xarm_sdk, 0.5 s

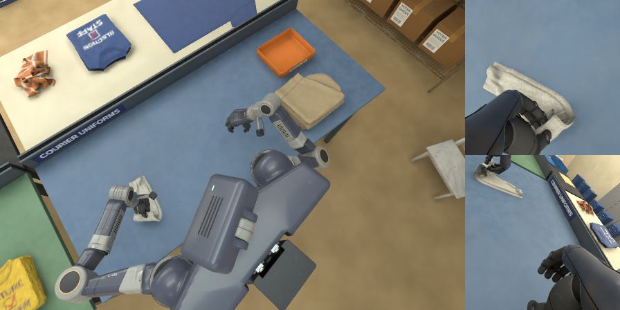R 333 -346 973, 0 0 -100, 79 61 0, 44, tips 15 17 124, 21 76 125, 4 76 125, -13 77 122, -28 79 109. L 399 201 871, -47 46 -76, -55 52 65, 3, tips 16 -41 122, 21 -59 124, 4 -59 125, -12 -56 122, -28 -57 109. Base. Camera 17 27 2016, 23 -24 -94, -74 -67 -1
right.set_servo_cartesian([332.6, -345.7, 973.2, -180.0, -0.2, 127.4])
right.set_gripper_position(388)
right.move_thumb(15.2, 17.3, 124.5)
right.move_index(21.2, 75.9, 125.3)
right.move_middle(4.1, 76.3, 125.4)
right.move_ring(-12.5, 76.9, 122.1)
right.move_little(-27.7, 78.6, 108.9)
left.set_servo_cartesian([398.6, 201.2, 870.8, 139.3, 0.6, -133.5])
left.set_gripper_position(24)
left.move_thumb(16.3, -41.2, 122.1)
left.move_index(20.9, -59.0, 124.4)
left.move_middle(4.4, -58.7, 124.7)
left.move_ring(-12.4, -55.6, 122.0)
left.move_little(-27.6, -57.0, 109.3)
base.move(0.0, 0.0, 0.0)

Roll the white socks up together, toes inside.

right.set_servo_cartesian([332.6, -345.6, 973.1, -180.0, -0.2, 127.4])
right.set_gripper_position(390)
right.move_thumb(15.3, 17.1, 124.5)
right.move_middle(4.1, 76.2, 125.4)
right.move_ring(-12.5, 77.1, 122.1)
right.move_little(-27.6, 78.5, 108.9)
left.set_servo_cartesian([412.5, 190.3, 870.1, 124.2, 0.4, -126.6])
left.set_gripper_position(0)
left.move_thumb(17.3, -53.4, 116.9)
left.move_index(20.5, -50.8, 121.6)
left.move_middle(4.2, -55.2, 123.0)
left.move_ring(-12.2, -55.3, 121.8)
left.move_little(-27.5, -56.9, 109.3)
base.move(0.1, 0.0, 0.0)
